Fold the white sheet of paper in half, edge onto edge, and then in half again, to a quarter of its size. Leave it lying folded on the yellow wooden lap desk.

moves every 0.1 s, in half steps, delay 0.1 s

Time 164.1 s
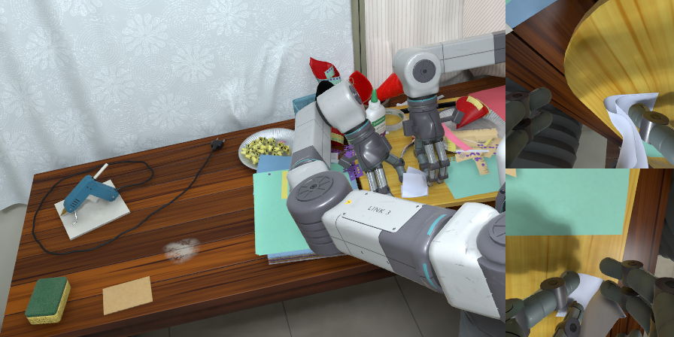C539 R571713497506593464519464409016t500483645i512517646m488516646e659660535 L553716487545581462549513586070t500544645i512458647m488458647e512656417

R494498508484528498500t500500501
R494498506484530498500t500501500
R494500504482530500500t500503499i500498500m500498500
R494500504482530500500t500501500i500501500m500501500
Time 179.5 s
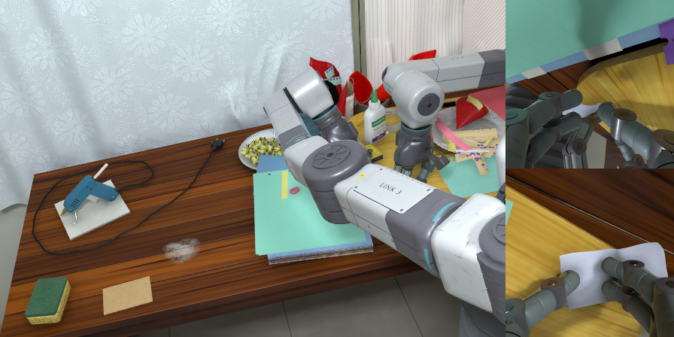C539 R560717491494600496420493441020t500482645i512520648m488519647e648671532 L538710496545581462549513586014t500516646i512485646m488485646e519648425

R506500498479500526500t500487501i500502499m500507500 L498478506
R504500500480500524500t500486501i500499499m500506500 L496476506
R504500498482500522500t500484501i500500499m500507499 L496478506
R504500498484500520500t500484501m500500499 L498484504
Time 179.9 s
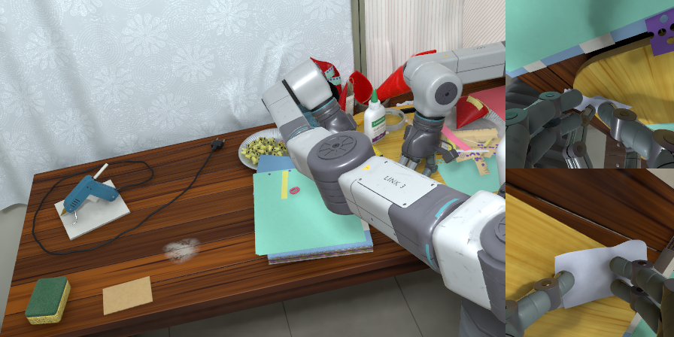C539 R560715490476596482423471443033t500477645i512526647m488527648e662664532 L537706498545581462549513586014t500516646i512485646m488485646e522646427

R502500498488502516500t500483501i500503499m500500499 L500488500
R500500498492502510500t500484502i500503500m500499500
R500502496t500483502i500505500m500502500
R500502496498500502500t500484502
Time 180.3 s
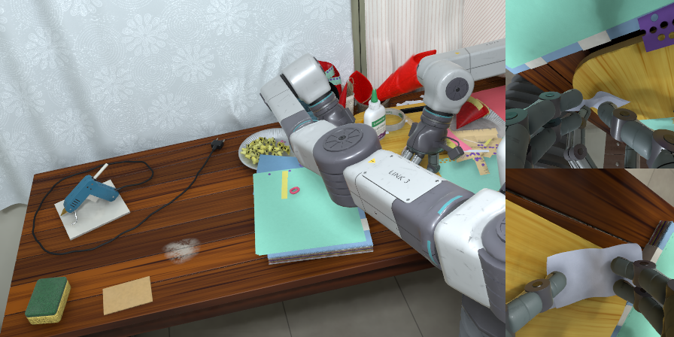C539 R559714490466591475426458447042t500469644i512527646m488529647e669659532 L537704499545581462549513586014t500516646i512485646m488485646e524644429

R498504496498502502500t500482501i500505500m500504500
R498504496
R500504496t500481500i500505500m500505500 L502496496
R500504496
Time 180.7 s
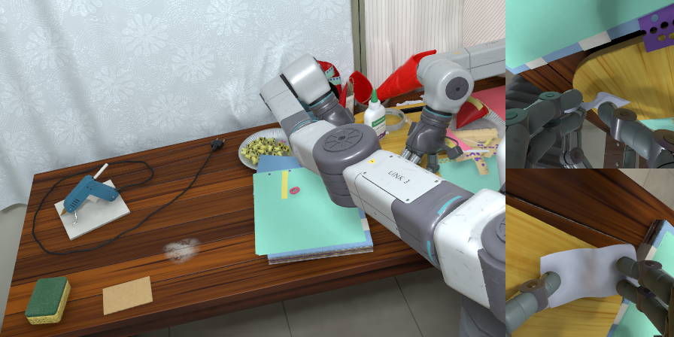C539 R558713490464590475426457448051t500464645i512532646m488532647e669659532 L537704499545581462549513586014t500516646i512485646m488485646e524644429

R498504494t500481500i500505500m500505500
R498504494498502500500
R498506496t500482500i500505500m500505500
R498506494500502500500
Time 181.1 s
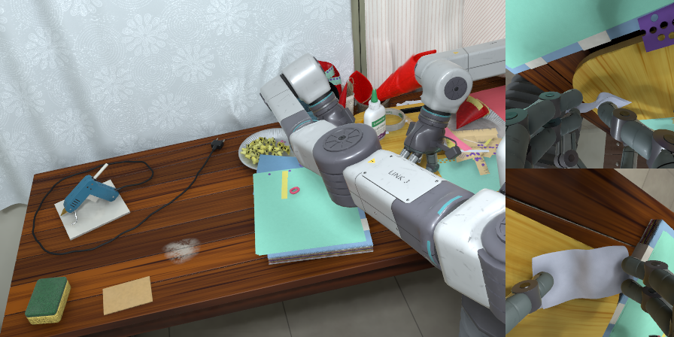C539 R557713489464590475426457449062t500458645i512537646m488537647e668660532 L537704500545581462549513586014t500516646i512485646m488485646e524644429

R498506494502502498500t500483500i500505500m500505500
R498506494502500496500i500504500m500504500
R498508494502500496500t500483499i500505500m500505500
R496508494502500496500i500504500m500504500
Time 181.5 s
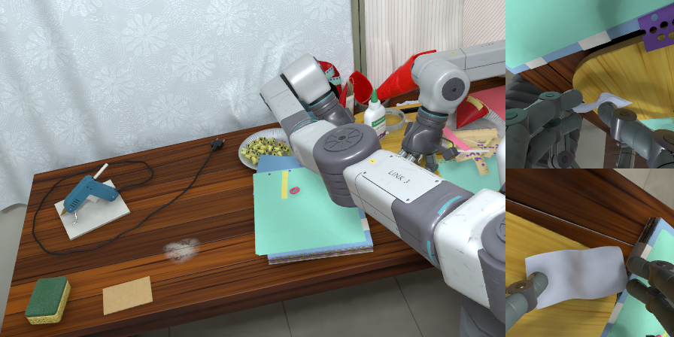C539 R556712488466591477424459449073t500452645i512542646m488542647e665663532 L537704499545581462549513586014t500516646i512485646m488485646e524644429

R496508494504502494500t500483498i500505500m500505500
R496510492504502492500i500504500
R494512492506500490500t500485499i500505500m500505500
R494514492508500486500t500488499
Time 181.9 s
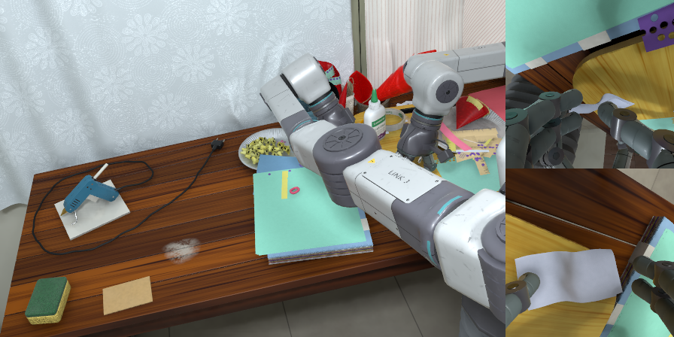C539 R555713488471594481422465449086t500444645i512547647m488547647e659667531 L537704500545581462549513586014t500516646i512485646m488485646e524644429

R494514492508502486500t500488499i500505500m500505500
R494514490508500486500t500492499
R494512492508500486500t500496500
R496512492510500486500t500499500
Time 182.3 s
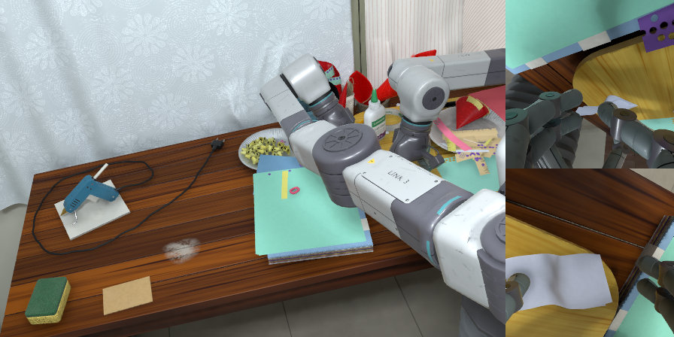C539 R553714487482598488418479447099t500436644i512552647m488552647e648672531 L537704500545581462549513586014t500516646i512485646m488485646e524644429

R498512492510500486500t500503501
R498510494508500486500t500505501
R500508494506500490500t500507501
Rt500508501
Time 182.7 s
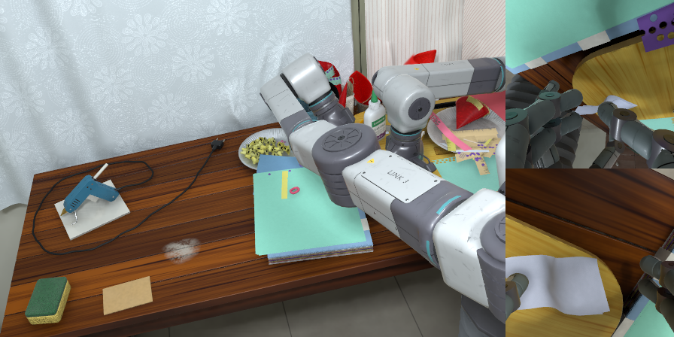C539 R552716486494600496416493446100t500435645i512553647m488553647e639675529 L537704500545581462549513586014t500516646i512485646m488485646e524644429

Rt500509501
Rt500509501
Rt500508501
Rt500507501
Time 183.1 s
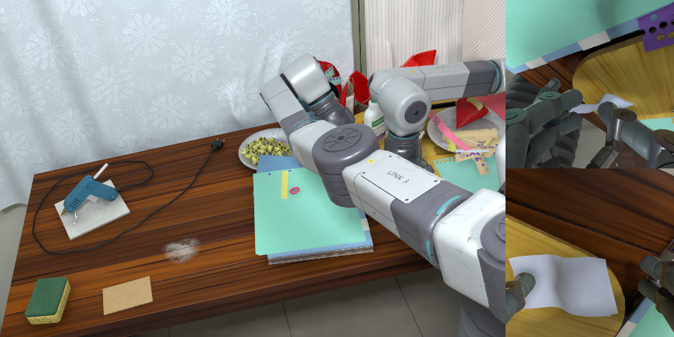C539 R553717486496600498416496446094t500442645i512553647m488553647e637676529 L537704500545581462549513586014t500516646i512485646m488485646e524644429

Rt500506501
R500502496
Rt500505500 L502498494
hold
R500502496
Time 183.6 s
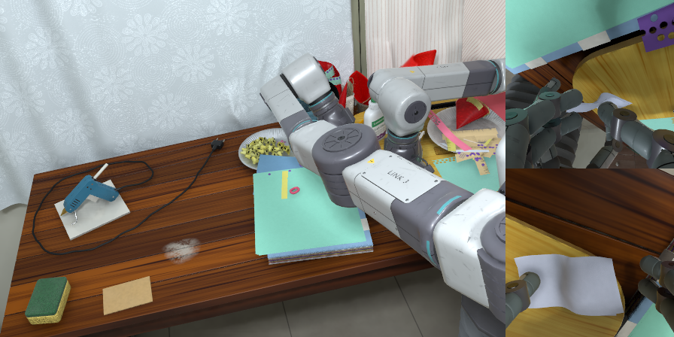C539 R553717486496600498416496447090t500446646i512553647m488553647e637676529 L537704500545581462549513586014t500516646i512485646m488485646e524644429

hold
Rt500503500i500498500m500499500
R504498498492498510500t500502500
R510492502486498518500t500500501i500499500
R512492506482500524500
